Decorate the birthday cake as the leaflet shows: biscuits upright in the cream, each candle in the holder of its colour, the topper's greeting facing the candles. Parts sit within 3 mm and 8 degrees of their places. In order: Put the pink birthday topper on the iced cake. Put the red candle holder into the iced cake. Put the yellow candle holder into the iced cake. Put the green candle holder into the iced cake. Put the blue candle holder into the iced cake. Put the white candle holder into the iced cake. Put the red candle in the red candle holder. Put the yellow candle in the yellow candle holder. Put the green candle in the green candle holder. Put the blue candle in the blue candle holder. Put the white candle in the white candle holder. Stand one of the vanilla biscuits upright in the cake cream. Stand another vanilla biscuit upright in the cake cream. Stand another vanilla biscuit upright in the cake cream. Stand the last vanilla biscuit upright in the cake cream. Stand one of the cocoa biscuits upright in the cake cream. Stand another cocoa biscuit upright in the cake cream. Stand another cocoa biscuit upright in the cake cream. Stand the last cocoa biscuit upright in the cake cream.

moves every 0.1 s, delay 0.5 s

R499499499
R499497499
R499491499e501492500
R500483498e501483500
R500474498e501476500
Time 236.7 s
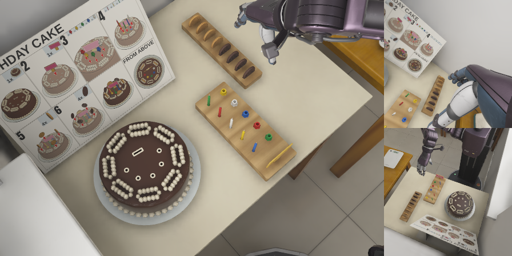C566 R530661365500600500444500583080t513490603i518589604m503590605r489590602l476588586e610622333

R500470498e500474499
R499470499e500475499
R499474499e500476500
R499476499e501476500
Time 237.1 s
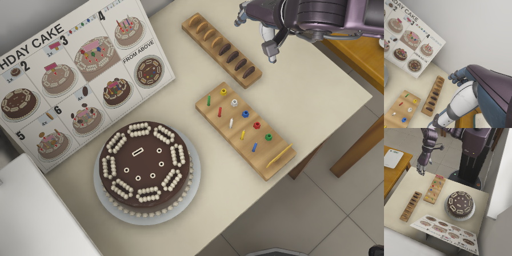C566 R530659366500600500444500583080t513490603i518589604m503590605r489590602l476588586e610622333

R500476499e501476500
R500476499e501477500
R500479498e501478501
R499485499e501481502
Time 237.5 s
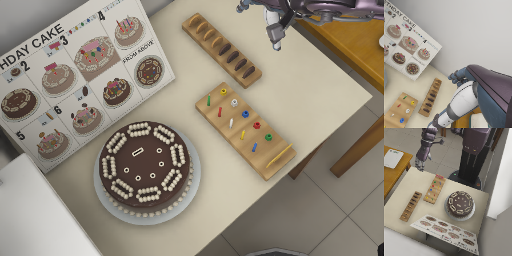C566 R530648365500600500444500583080t513490603i518589604m503590605r489590602l476588586e610612332

hold
hold
hold
hold
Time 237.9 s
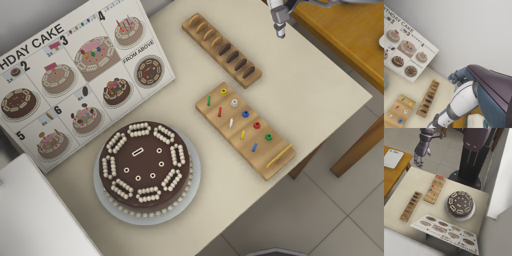C566 R530639366500600500444500583080t513490603i518589604m503590605r489590602l476588586e610603332

hold
hold
hold
Ri501500500r500487501l500496502
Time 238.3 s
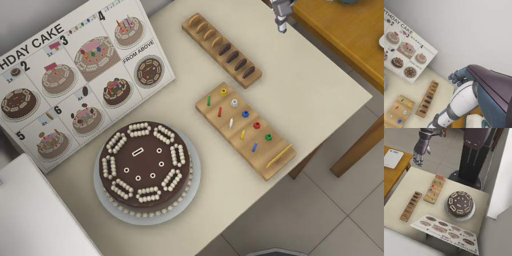C566 R530637366500600500444500583080t513490603i518589604m503590605r489590602l476588586e610598333

Ri502500500m501500500r500463494l502476506
Rm502500500r502448471l505451493
Rr502460456l506451469
Rr502484464l504473462
Rr501497484l501494472
Rl500500491
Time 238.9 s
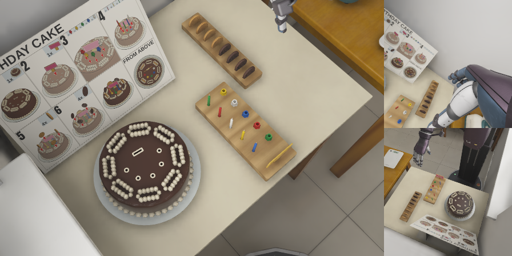C566 R530637366500600500444500583080t513490603i518589604m503590605r489581603l476585587e610599333

Rr500500496l500500496
R499500497
R497502494498499501500r500500498l500500499
R494505490495498503500r500500499l500500499
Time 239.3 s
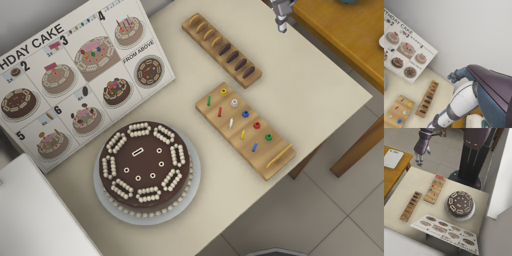C566 R530637366500600500444500583080t513489603i520589604m505590605r492534559l482532554e610599333

R490509485490497505500e500502502
R486512479486497507500e499501501
R482514472482497509500e498502502
R479514466479497511500e498505504
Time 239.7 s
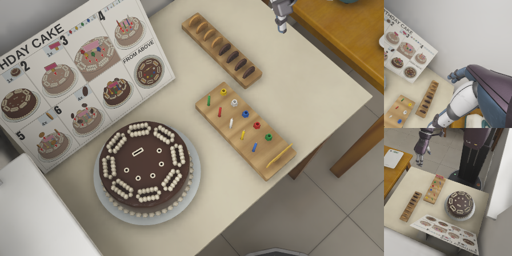C566 R530637365500600500444500583080t513489603i520589604m505590605r492534556l482532551e610599333

R477512462475497513500e498506505
R476510459472499515500e499507505
R474506456468501516500e498508506
R473502456464504517500e498509507
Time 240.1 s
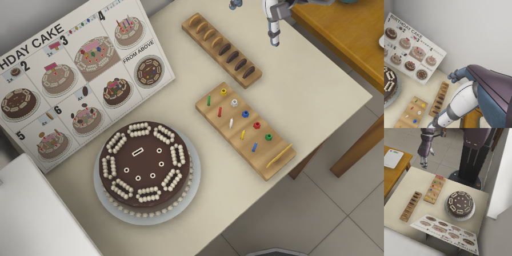C566 R526641359493599486441507580080t513489603i520589604m505590605r492534555l482532550e610599334

R472496459461508518500e498510507
R472492466458512518500e498511508
R473488476456517517500e498512508
R474487487454522515500e498512508
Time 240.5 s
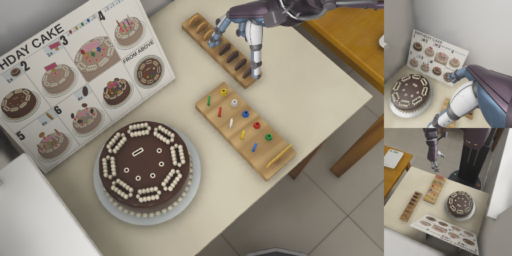C566 R517645344479587455436522574080t513489603i520589604m505590605r492534555l482532550e609601335

R476491500454527513500e499513508
R478497512454532509500e498514508
R483508524454536504500e498514508
R489521532454539499500e498514507
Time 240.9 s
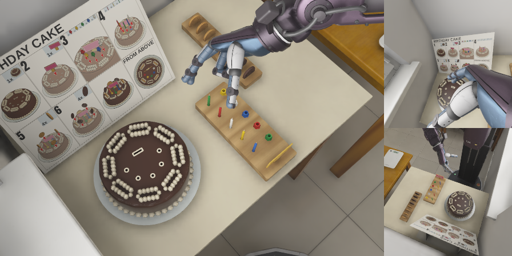C566 R507642329457549424436543564080t513489603i520589604m505590605r492534555l482532550e607604337

R498536537455541493500e498513507
R508551537457543487500e498513506
R519564533458543481500e498512506
R530575524461542476500e498513506
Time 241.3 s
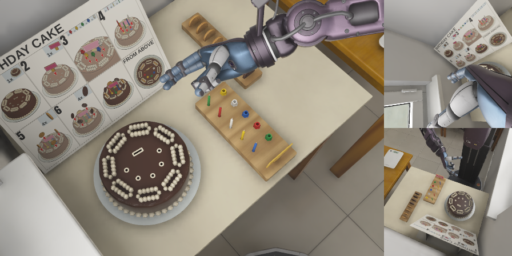C566 R497638330426496432449570551080t513489603i520589604m505590605r492534555l482532550e606608340

R541581512463540472500e497511505
R551583498465537467500e496512505
R560579484466534464500e496511504
R566571471467530462500e497511504
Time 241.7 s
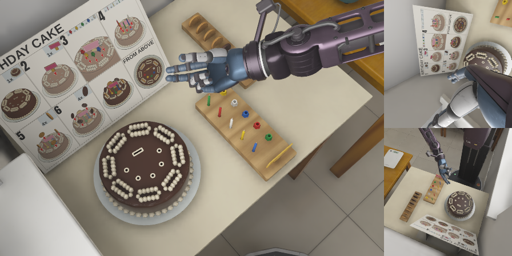C566 R497655348401484495483597517080t513489603i520589604m505590605r492534555l482532550e605615343

R569559461469526461500e497510504
R569546454471522461500e497511504
R568533449472518461500e495508503
R563521448474514464500e497509503
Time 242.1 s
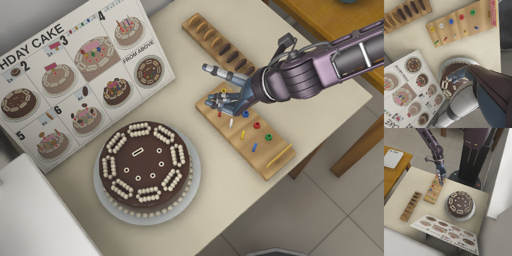C566 R512683352410524536516596476080t513489603i520589604m505590605r492534555l482532550e605618345

R557510450476511466500
R550501454478508470500
R543495459481506473500
R536491465483504477500
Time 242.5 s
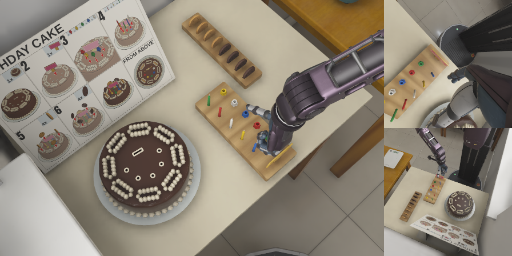C566 R543707336455580539544558431080t513489603i520589604m505590605r492534555l482532550e604623347

R528489472486503481500
R521490478489502485500
R514492484492502489500
R507495491495501493500
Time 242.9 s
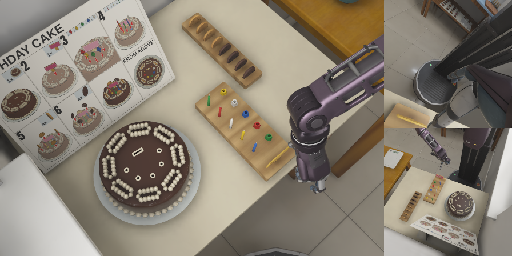C566 R565710318495599516550516415080t513489603i520589604m505590605r492534555l482532550e604627348

R502498496
hold
R499500499
hold
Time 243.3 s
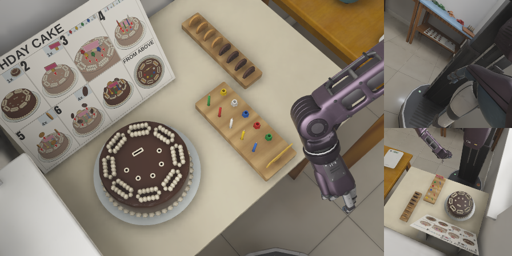C566 R574707309515599502548494413080t513489603i520589604m505590605r492534555l482532550e604628348

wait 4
R499499498
hold
hold
hold
B501500501
B508496509
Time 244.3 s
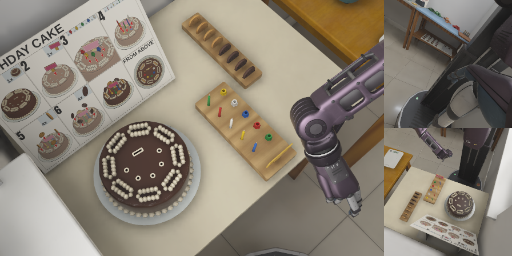C566 R576706307519598498547490413080t513489603i520589604m505590605r492534555l482532550e603629348

B522490522
R499501502 B537484537
B547481547
B551480552
B548480549
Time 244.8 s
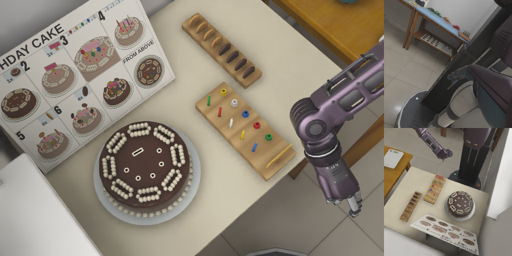C566 R575705307519598498548490413080t513489603i520589604m505590605r492534555l482532550e603629348

B539484539
B525490525
hold
hold
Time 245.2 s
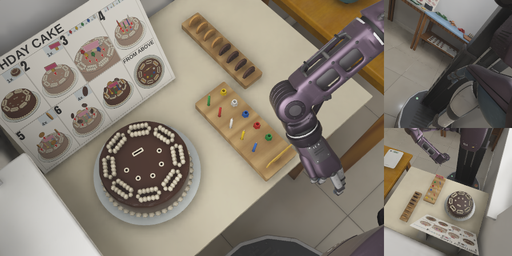C566 R566706321519598500555490417080t513489603i520589604m505590605r492534555l482532550e590629364

hold
hold
hold
hold
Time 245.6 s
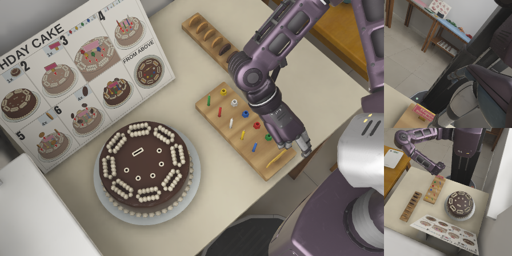C566 R552706338519598502564489424080t513489603i520589604m505590605r492534555l482532550e571629382

hold
hold
R500505498t500509501i500488501m500491500
R500512498t500512501i500485501m500488500
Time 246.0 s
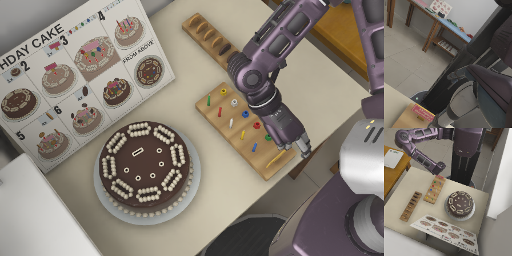C566 R552705336518598503565490424080t513489603i520589604m505590605r492534555l482532550e571629382

R500521497t500514501i500487500m500488500
R500526497t500512500i500489500m500488500
R500530496t500512500i500488500m500488500
R500530497500501500500t500512500i500488500m500488500
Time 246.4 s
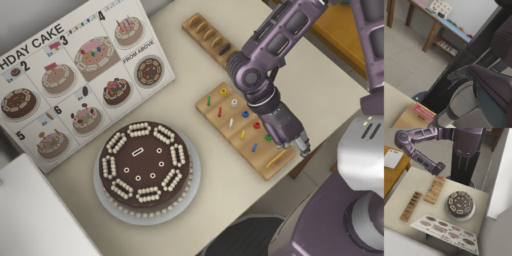C566 R552706337519598502564490424080t513490603i520588604m505589605r492534555l482532550e571629383

R500525497t500511500i500488500m500488500e496523501
R500518497t500510500m500488500e501517502
R500510498t500510500i500495500m500495500e501510501
R500504498501500501500t500503500i500496500m500494500e502503501
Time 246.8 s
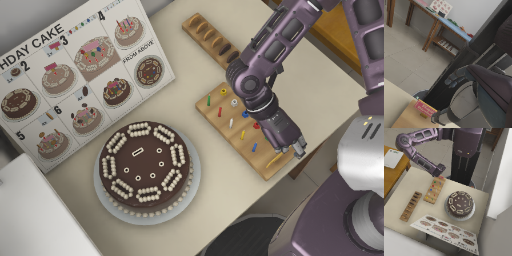C566 R552714336519598502564489424052t513506605i520570605m505573605r492534555l482532550e567636383

Rt500504500
Rt501509497i500494498m500494498
Rt500502500i500499500m500499500
R500501499i500501500
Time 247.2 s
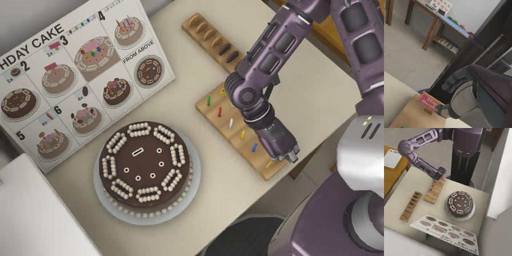C566 R552722335519598502564489424027t513518605i520557606m505559606r492534555l482532550e566642383

R500504499
R501508499
R501511499e501511501
R500514499
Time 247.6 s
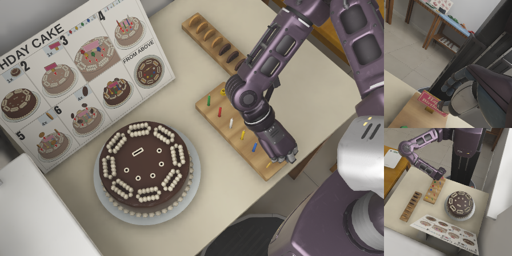C566 R552723335518598503564490424015t513525604i520552605m505553605r492534555l482532550e566643384

R500515499e503518500
R500514499
R500511499500501500500
R500507499
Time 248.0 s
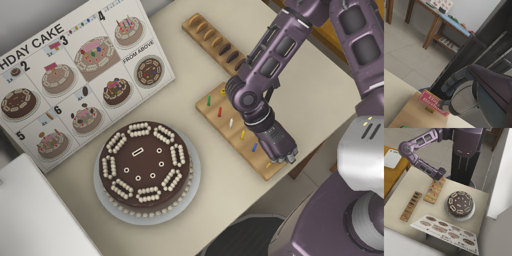C566 R552724335518598503564490424016t513525605i520553605m505554605r492534555l482532550e566644384

R499503499
hold
hold
hold
